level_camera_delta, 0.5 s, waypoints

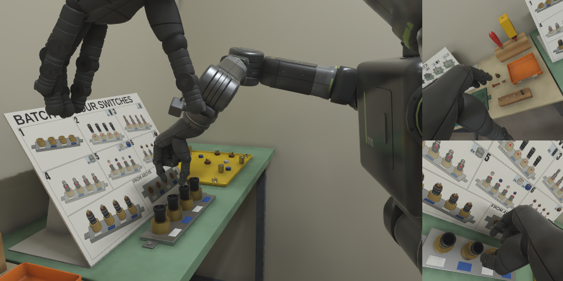R -87 241 703, -1 100 0, -84 0 54, 20, tips 15 23 124, 15 72 125, 6 43 74, -10 40 66, -22 40 59. L -73 33 314, 0 100 0, 99 0 -13, 96, tips 15 12 123, 21 -106 124, 4 -106 125, -13 -107 122, -28 -104 102. Base. Camera 343, 0 22 98, 100 2 0

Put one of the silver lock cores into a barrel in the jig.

R567497690500484500499t500501500i500499500m500500500r500500499l501499501 L500499500500500500500 B500500500
